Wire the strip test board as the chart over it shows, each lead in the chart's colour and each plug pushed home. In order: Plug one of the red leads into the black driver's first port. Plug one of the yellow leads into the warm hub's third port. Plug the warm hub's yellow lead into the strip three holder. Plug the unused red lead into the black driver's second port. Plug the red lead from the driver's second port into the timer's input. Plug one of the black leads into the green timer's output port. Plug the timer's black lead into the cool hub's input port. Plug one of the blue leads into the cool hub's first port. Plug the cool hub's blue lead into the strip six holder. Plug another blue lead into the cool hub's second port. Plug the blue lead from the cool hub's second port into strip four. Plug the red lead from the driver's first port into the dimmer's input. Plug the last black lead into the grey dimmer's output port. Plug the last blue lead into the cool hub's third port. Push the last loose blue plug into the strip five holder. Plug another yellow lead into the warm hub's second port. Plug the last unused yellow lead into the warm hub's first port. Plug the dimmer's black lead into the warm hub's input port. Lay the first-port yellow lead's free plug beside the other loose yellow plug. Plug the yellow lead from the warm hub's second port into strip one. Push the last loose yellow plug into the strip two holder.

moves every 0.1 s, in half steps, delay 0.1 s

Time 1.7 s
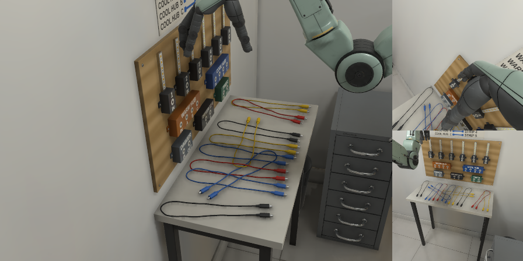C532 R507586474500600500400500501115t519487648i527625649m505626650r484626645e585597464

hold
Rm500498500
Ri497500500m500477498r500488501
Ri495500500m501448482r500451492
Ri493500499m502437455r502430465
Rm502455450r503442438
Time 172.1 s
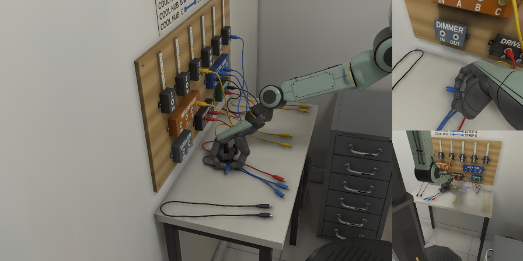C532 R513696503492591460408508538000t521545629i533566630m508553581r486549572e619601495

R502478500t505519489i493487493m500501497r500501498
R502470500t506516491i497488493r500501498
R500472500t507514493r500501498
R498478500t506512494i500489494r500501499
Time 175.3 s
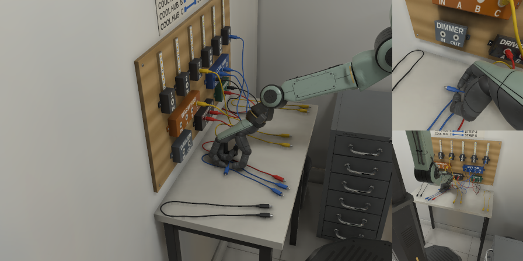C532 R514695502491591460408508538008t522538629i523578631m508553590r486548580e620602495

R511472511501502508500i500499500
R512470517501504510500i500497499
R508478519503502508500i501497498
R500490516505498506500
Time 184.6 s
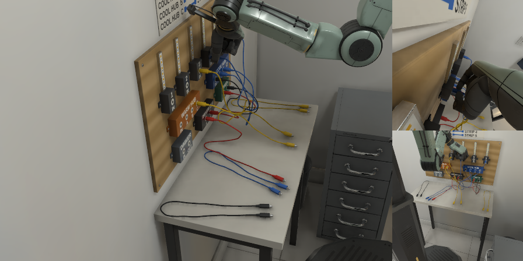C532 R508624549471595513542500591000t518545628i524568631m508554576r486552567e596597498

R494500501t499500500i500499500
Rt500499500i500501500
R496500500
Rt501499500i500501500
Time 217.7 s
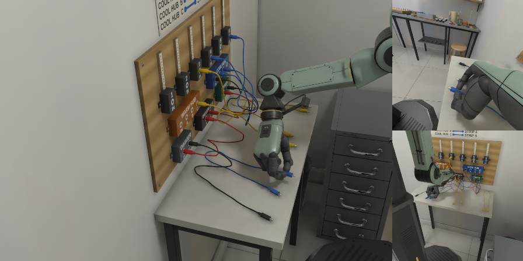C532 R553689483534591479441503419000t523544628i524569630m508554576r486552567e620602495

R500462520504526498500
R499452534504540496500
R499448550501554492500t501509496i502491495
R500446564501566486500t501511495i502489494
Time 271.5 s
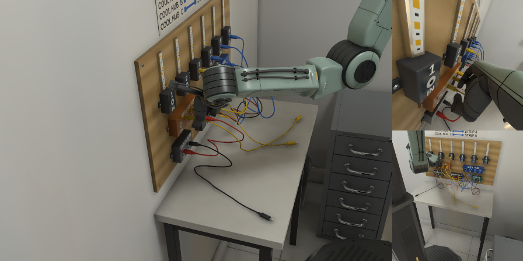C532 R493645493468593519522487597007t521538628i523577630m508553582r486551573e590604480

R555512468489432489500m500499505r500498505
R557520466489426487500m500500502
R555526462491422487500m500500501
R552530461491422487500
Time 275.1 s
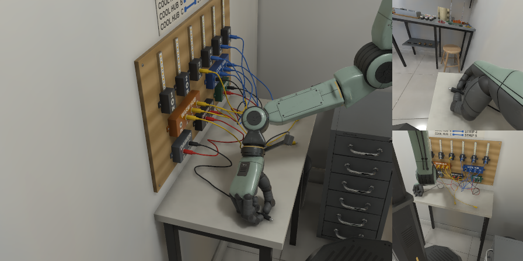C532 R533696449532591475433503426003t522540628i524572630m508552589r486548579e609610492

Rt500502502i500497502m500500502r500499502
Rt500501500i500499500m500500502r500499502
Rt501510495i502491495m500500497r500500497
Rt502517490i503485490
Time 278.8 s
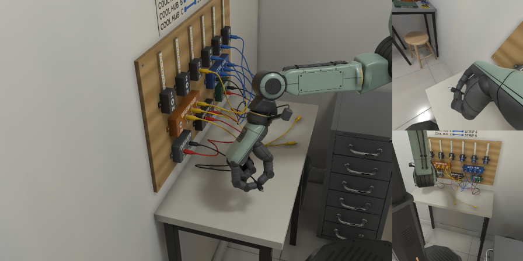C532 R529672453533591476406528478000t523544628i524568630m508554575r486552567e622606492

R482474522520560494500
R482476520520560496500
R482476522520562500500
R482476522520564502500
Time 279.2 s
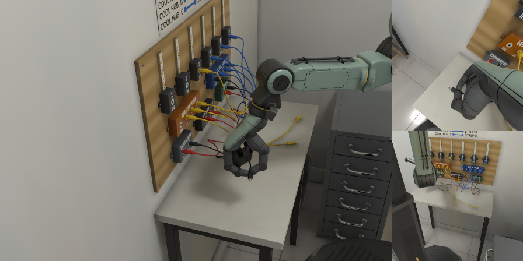C532 R525666458526593475409532526000t523544628i524568630m508554575r486552567e622606492

R482476522521566506500
R482474522521568510500
R482476524523568510500
R480476524525570514500
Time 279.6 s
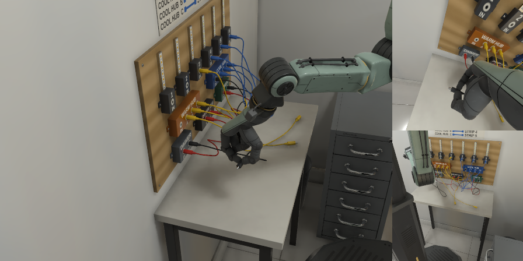C532 R520660463509598480433521571000t523544628i524568630m508554575r486552567e618606489

R476474524526574518500
R469474527526574520500
R459474532528572521500
R447476535526566520500
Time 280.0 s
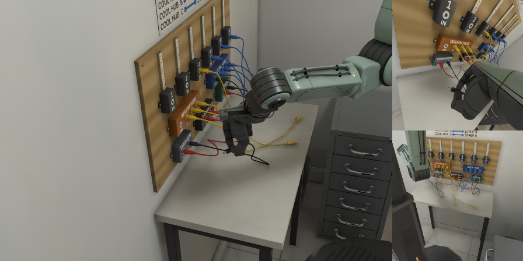C532 R514655470489599499480499598000t523544628i524568630m508554575r486552567e606604482

R437478538524556516500
R434478539519546512500
R436480539515538511500
R449484531511526507500
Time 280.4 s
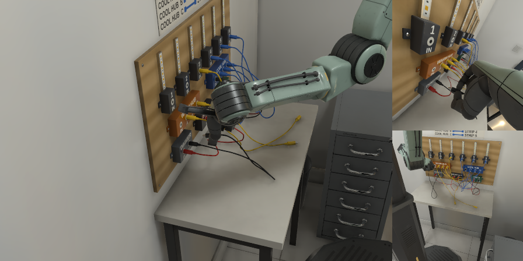C532 R500649480480595523525482595000t523544628i524568630m508554575r486552567e585596473

R464490522506516503500
R479494512502508502500
Rt502514492i503486491
R500498500500500502500t501510495i502490494m500500498r500501499
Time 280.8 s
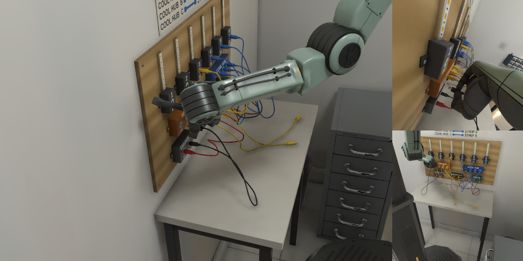C532 R492647485481593531540478589000t523544628i524568630m508554575r486552567e573589471

Rt501507497i501492496m500500499r500500499
hold
R496502502502500502500m500500501r500499500
R492502503503498506500
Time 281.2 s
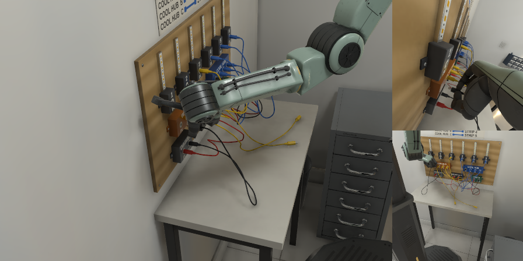C532 R491647485480593531540478589000t523544628i524568630m508554574r486552566e573589471

R490502503503498508500
R494502503503498506500
R492500505
R488500505500500502500
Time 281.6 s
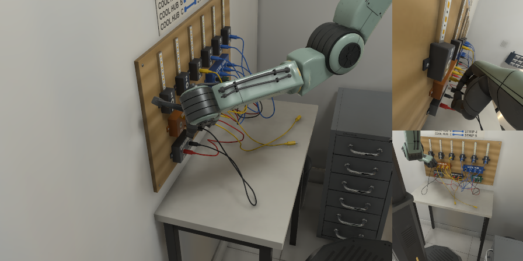C532 R490647486476591533540478589000t523544628i524568630m508554575r486552566e573589471

R486500505
R486500505
R486498505
R486498505t502508496i502491494r500500501
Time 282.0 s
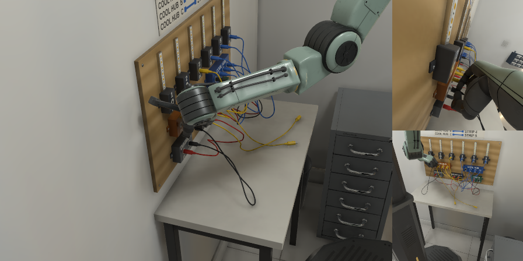C532 R487647487476591533540478589000t522544628i524569631m508554575r486552566e571588470

R486498505t502510495i502489493m500500501
R484500506t503512494i503487492
R484500506t503514493i503485491
R484500506t504516492i503483489
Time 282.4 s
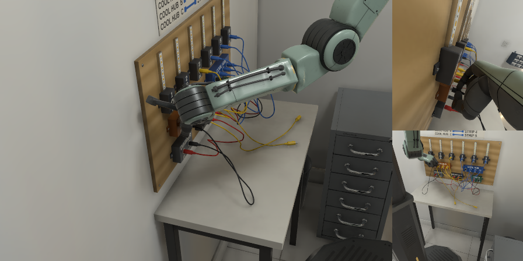C532 R486647487476591534540478589000t521544627i525569630m508554576r486552567e569586470

R482498504t505517491i502481488
R480498504i501481487
R482498504
Rt507517491
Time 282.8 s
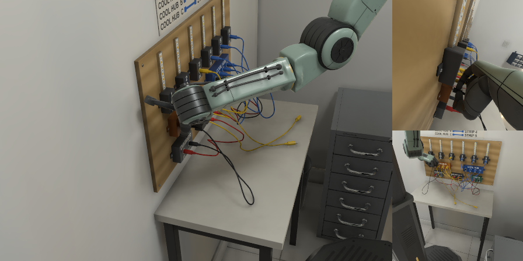C532 R484647488475591533540478589000t519545627i525569631m508554576r486552567e568585470

hold
hold
R492500503t506512494i503487492
R494500503t502504499i501496498
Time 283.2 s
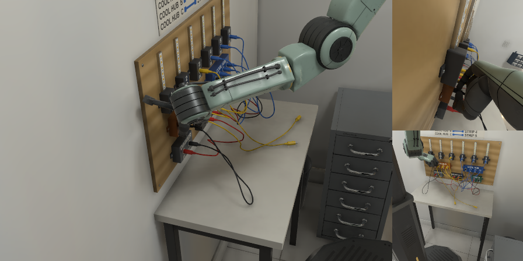C532 R484647488475591533540478589000t519545627i524569631m508554576r486552567e568585470

Rt500499500i499500500
R494500503i499501500
Rt500499500
R502502500t500499500i500501500
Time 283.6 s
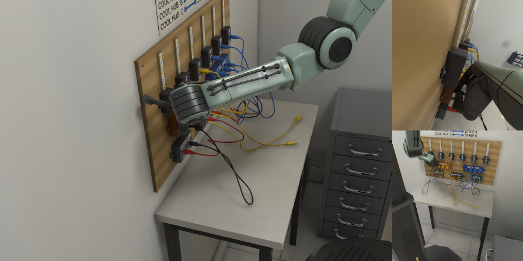C532 R483647488475591533540478589000t519544627i524570631m508554576r486552567e568585470

R512498499502500500500t500496500i499504500
R524496502504502502500t501494501i499506500m500499504r500498504
R541494506505502506500t502493501m500500507r500497507
R558498514505504506500t503495501i500502500m500500507r500497508
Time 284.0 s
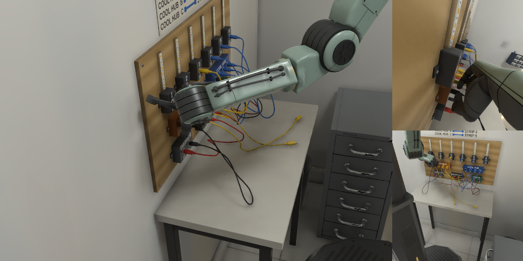C532 R487646489474590535541477588007t520538628i524575631m508554578r487550570e570587471

R573504527505508508500t503497501m500500507r500499507
R582510536505510510500t502500500i500499500m500499506r500500505
R589518547501512510500t500502499m500499505
R592524557499514510500t500503499m500500502
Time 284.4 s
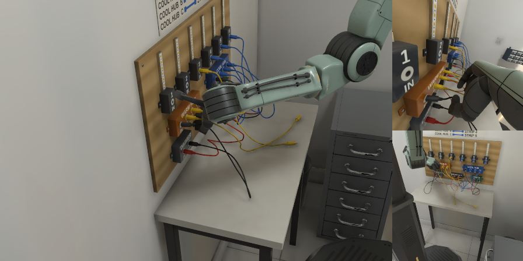C532 R503648495471587539547478585011t523534629i524576631m508553587r487548578e585597476

R595528565497518508500t499503500m500500501r500500501
R596532573495524509500m500500501
R594534577493528509500
R595534583493530507500
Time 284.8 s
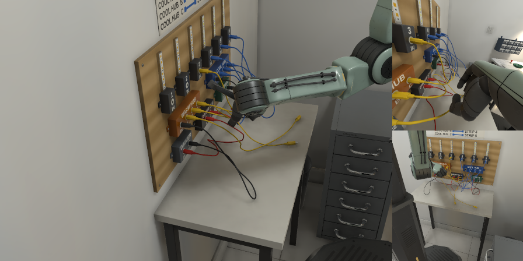C532 R524654510470587540561485578008t523537629i524575631m508553589r486548580e605604486

R593534585493534507500
R593538587493538507500
R589538588494540505500
R587538586494542505500
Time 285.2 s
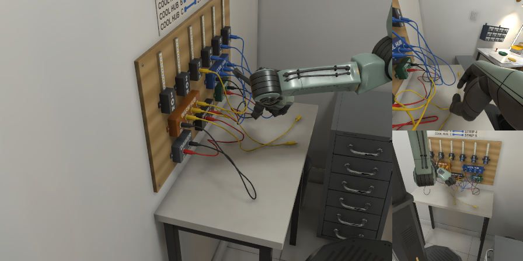C532 R545662529476588541580494560008t522537629i524575631m508553589r486548580e620606492

R581540582494542505500
R576540579494540505500
R574542575494540505500
R569544571496538502500
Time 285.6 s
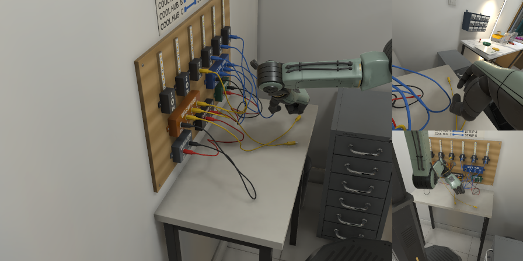C532 R563671547485589542595500532008t522537629i524575631m508553589r486548580e626606493

R561544564496534500500
R554544555498530500500
R543546544498524498500
R531544533498518496500
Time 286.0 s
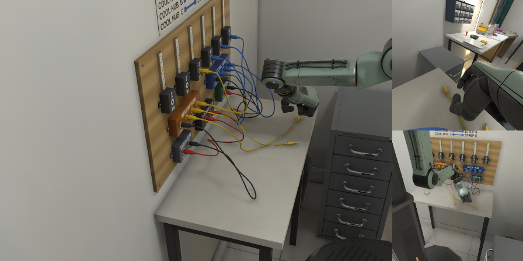C532 R577681560494591542600503508008t522537629i524575631m508553589r486548580e625606493

R518536522500510496500
R509526513500504496500
R503514506500502498500
hold
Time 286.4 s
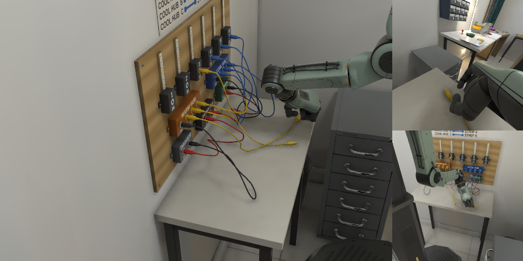C532 R581688564499591541600500501008t522537629i524575631m508553589r486548580e620606496

hold
R500498500
hold
R500504504t500497500i500503500
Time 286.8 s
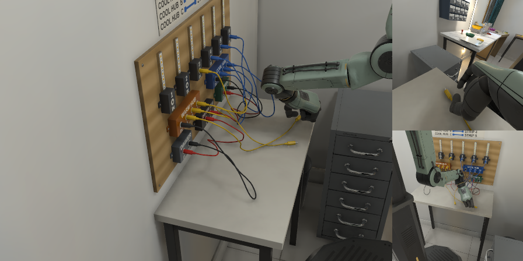C532 R581688564500591541600500501008t522537629i524575631m508553589r486548580e619606496

R499512514500500502500
R498518524500500504500
R497526526500500504500
R498528522500500504500
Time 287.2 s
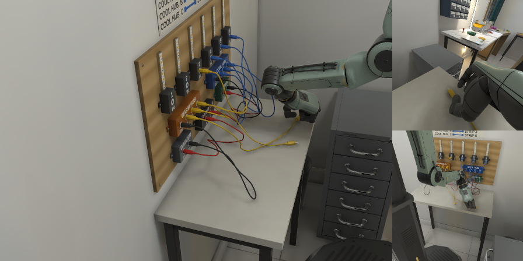C532 R581692568498591541600502501012t522535629i524578631m508553590r486548580e618606498

R499524512
R498516504t500501499i500499499
R500508500t500504498i500496498m500500499r500500499
Rt500503500i500497500m499500500r500500501
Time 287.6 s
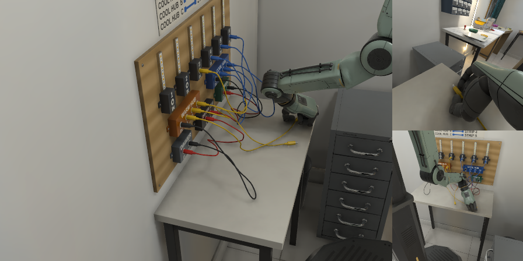C532 R581696571497591541600503501011t522535629i524577630m508553590r486548580e615606500

Rt500501500i500499500r500499500
Rt500508497i501493497m500500498r500500498
Rt502515493i503486493m501500496r500500496
Rt502516493i503485493
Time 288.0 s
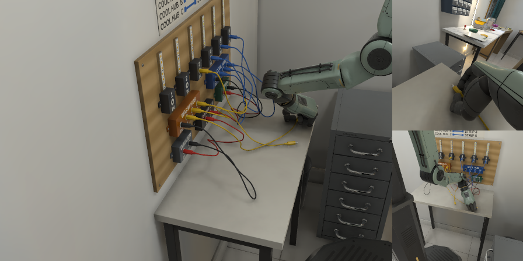C532 R581697570497591541600503501002t522541626i524572628m508553588r486548578e615606500

Rt501510496i501491497m500500496r500500496
Rt502515493i502487494m500500496
Rt502516492i502486493m500500496r500500497
Rt502518491i503483492m500500496r500501497
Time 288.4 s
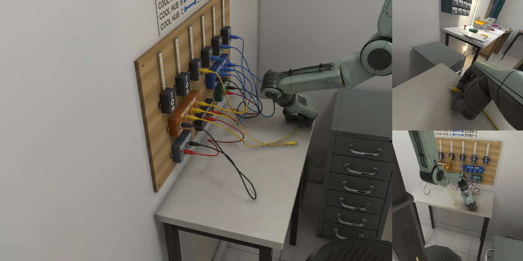C532 R581696570497591541600503501000t522544627i525570628m508553582r486548574e615606500

Rt503519490m500500496r500501497
Ri504483491m500500496r500501497
Ri502483490m500501497r500501497
R500500500
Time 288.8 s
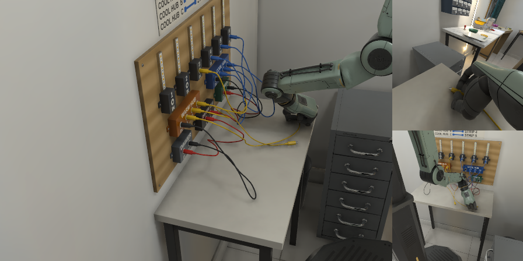C532 R581696570497591541600503501000t522544628i524569629m508553577r486550570e615606500

R500494500
R500484500t503519488r500502499
R502474500
R502470500
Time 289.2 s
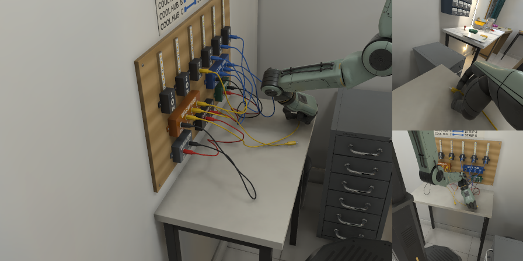C532 R581694570497591541600503501000t522544628i524569629m508554576r486551568e616606499

R500474500
R498484500
R500494500500500500500
hold
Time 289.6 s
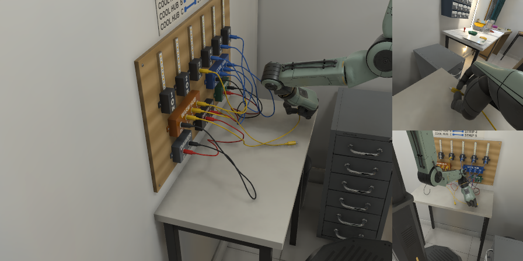C532 R581689570496591541600504501000t522544628i524569629m508554576r486552568e618606498

hold
R500500500
R498496498
R496486496498498502500
R491474489496494504500
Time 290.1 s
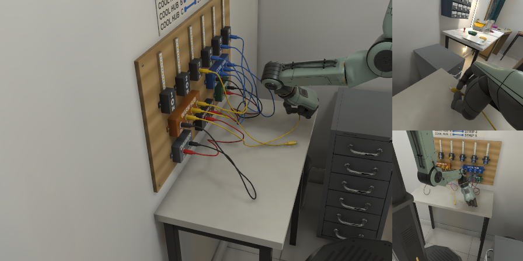C532 R581688570496591541600504501000t522544628i524569629m508554576r486552568e618606498

R482462476496490504500
R470454465496486504500
R461450454494480505500
R454446444493474507500
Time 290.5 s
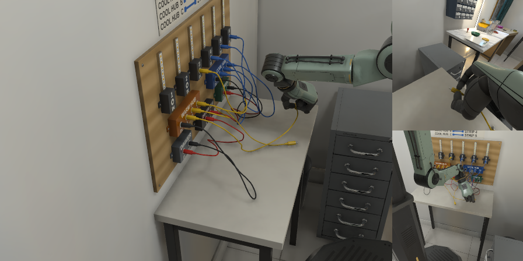C532 R575679564490592537599507510000t522544628i524569629m508554576r486552568e623606494

R447444435491470509500
R441442428491468509500
R436438424489466509500
R434438420487464511500
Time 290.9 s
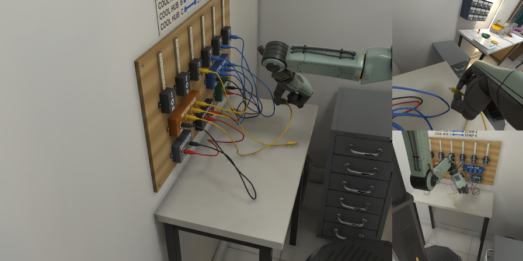C532 R563666549477593528594514531000t522544628i524569629m508554576r486552568e629606492

R430438419487462513500
R425438417487462513500
R423438417487462515500
R421438417485462516500
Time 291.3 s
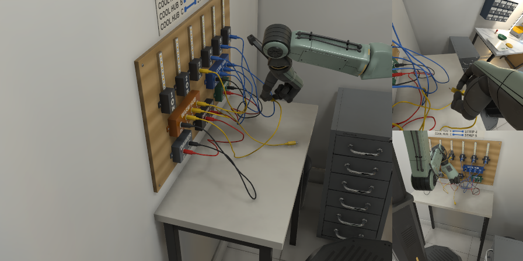C532 R547652530463592512580526554000t522544628i524569629m508554576r486552568e630606492

R422440419485462516500
R418440426485464516500
R419444432485466514500
R419448438485468514500
